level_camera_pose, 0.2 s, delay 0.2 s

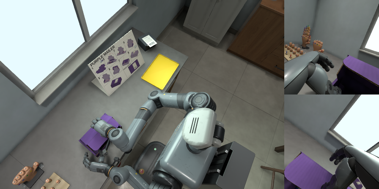R -176 1023 264, -15 98 13, -76 -20 61, 68, tips 17 5 124, 27 89 125, 6 89 125, -16 89 121. L -216 1110 148, -37 54 76, 93 18 32, 57, tips 17 -10 124, 27 -83 125, 6 -83 125, -16 -84 121. Camera 1232, 6 90 44, 100 -6 0
R456756316485598513424480561068t500500500i500500500m500500500r500500500 L446778287463554576593518532057t500500500i500500500m500500500r500500500

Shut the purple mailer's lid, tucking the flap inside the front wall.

R456756316484598513424480561068t500500499 L432772280477555580594533504057
